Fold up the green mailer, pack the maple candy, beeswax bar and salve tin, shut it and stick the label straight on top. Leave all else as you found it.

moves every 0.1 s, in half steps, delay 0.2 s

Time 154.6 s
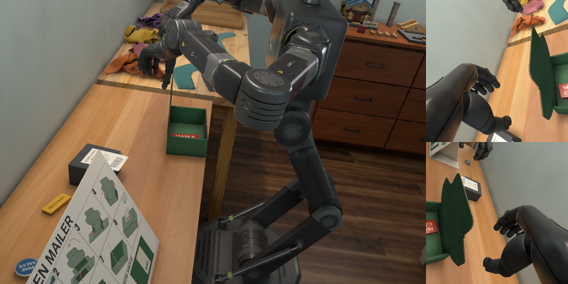C532 R481619599490599486440483422053t515513624i521581625m504581625r488582622l472584610e544595685 L474622517490599512555516418055t515488624i521418625m504418625r487417622l473416609e534583426

L446554441491482503500
L447554443491482503500
L445552444491482503500
L443552444491482503500
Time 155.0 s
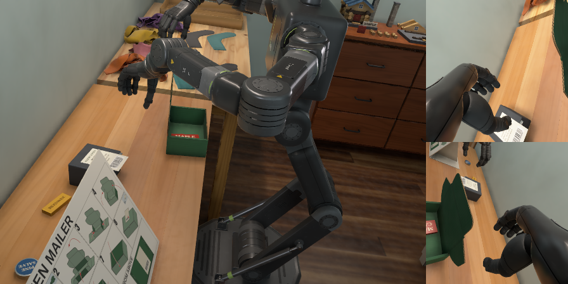C532 R480619599490599486440483422053t515513624i521581625m504581625r488582622l472584610e544595685 L463633505487599505564513425055t515488624i521418625m504418625r487417622l473416609e535586425

L445552444491482503500
L445552444491482503500
L445554444490480502500
L446552446490482502500e479508512
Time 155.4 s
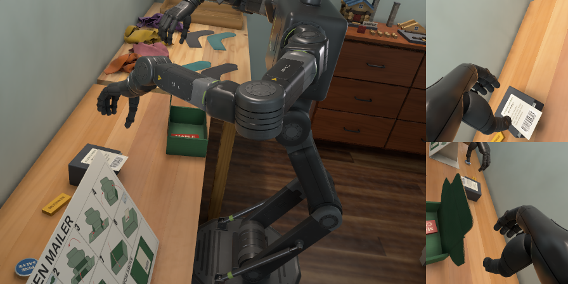C532 R480619599490599486440483422053t515513624i521581625m504581625r488582622l472584610e545595685 L451644493485599497573510432055t515488624i521418625m504418625r487417622l473416609e534589426

L446552446490482502500
L443552444491482503500
L445552444490482502500
L444554442490482502500
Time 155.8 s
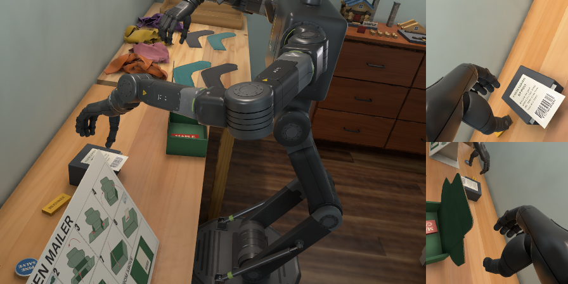C532 R480619599490599486440483422053t515513624i521581625m504581625r488582622l472584610e544596685 L440655481485598489581506442055t515488624i521418625m504418625r487417622l473416609e530591428

L445552444490482502500
L446552446490482502500
L446550446489482500500
L448550447491484499500
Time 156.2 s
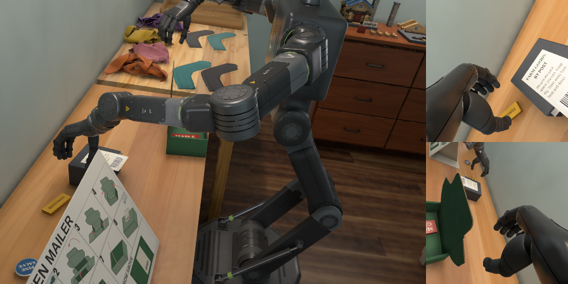C532 R480619599490599486440483422053t515513624i521581625m504581625r488582622l472584610e544596685 L428666469487597481588502452055t515488624i521418625m504418625r487417622l473416609e524596433

L468530465494490500500
L486510486
hold
hold
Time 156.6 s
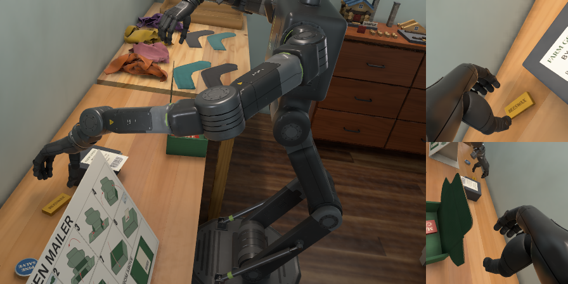C532 R480619599490599486440483422053t515513624i521581625m504581625r488582622l472584610e544596685 L420674460490596475592499460055t515488624i521418625m504418625r487417622l473416609e517601440

hold
hold
L499528492
L496556482500502500500
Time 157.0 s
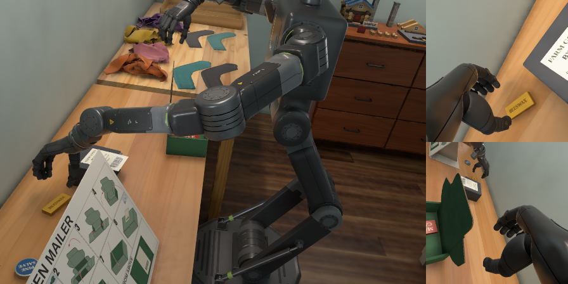C532 R480619599490599486440483422053t515513624i521581625m504581625r488582622l472584610e545596685 L420674460489596474592500460055t515488624i521418625m504418625r487417622l473416609e517601440

L498568484
L499558492e489524523
L501548497
L501538497
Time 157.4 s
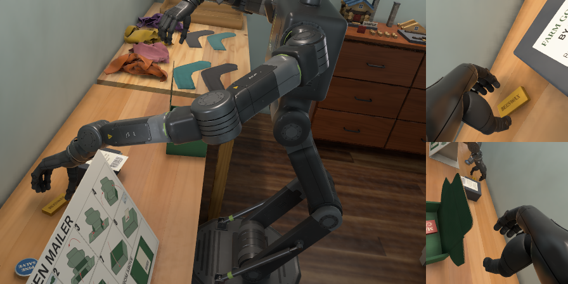C532 R480619599490599486440483422053t515513624i521581625m504581625r488582622l472584610e544596685 L419685458489596475591499459055t515488624i521418625m504418625r487417622l473416609e515605443

L503522501
hold
L500498500
hold
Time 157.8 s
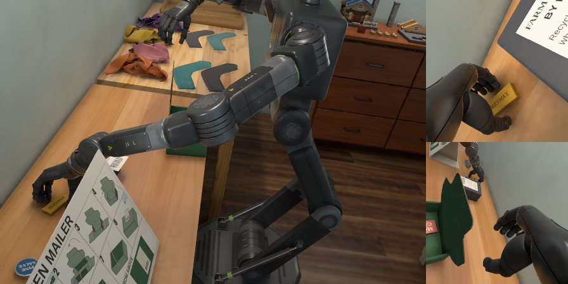C532 R480619599490599486440483422053t515513624i521581625m504581625r488582622l472584610e545595685 L419692457489596475591500459055t515488624i521418625m504418625r487417622l473416609e514609447

hold
hold
Lt500494500i500506500m500506500r500506500l500505500
Lt500488500i500511500m500511500r500511500l500511500
Lt500488500i500512500m500512500r500512500l500511500
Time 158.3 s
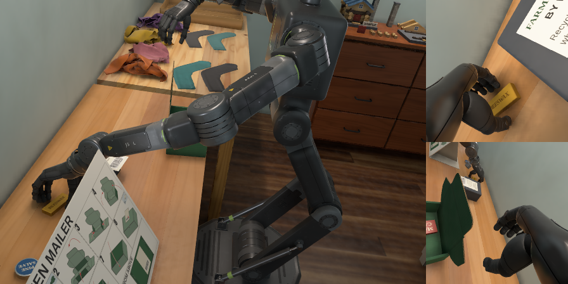C532 R480619599490599486440483422053t515513624i521581625m504581625r488582622l472584610e545595685 L419692457489596475591500459055t515488624i521418625m504418625r487417622l473416609e514609447

Lt500489500i501512500m500512500r500512500l500511500
Lt500490500i501511500m500512500r500513500l500511500
Lt500490500i500510500m500505500r500506500l500510500
Lt501489497i500504499m500502498r500503500l500503500
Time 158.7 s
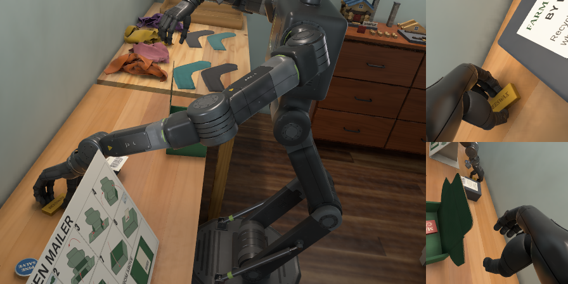C532 R480619599490599486440483422053t515513624i521581625m504581625r488582622l472584610e545595685 L419691457489596475591500459030t515476625i521431625m504431626r487431622l473429609e514609447

Lt502476491i499509496m501505496
Lt504466486i499515494m501509496
Lt502476491i499512496m501508497
Lt501481493r501502499
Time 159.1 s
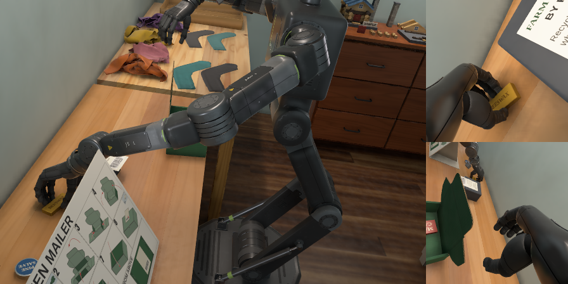C532 R480619599490599486440483422053t515513624i521581625m504581625r488582622l472584610e545595685 L419691457489596475591500459027t515473624i521431625m504431625r487436622l473434609e514609447

Lt502478492i500515496m500510497
Lt501481494i500513496m500508497
Lr500503499
Lt501477492i499514496m500509497
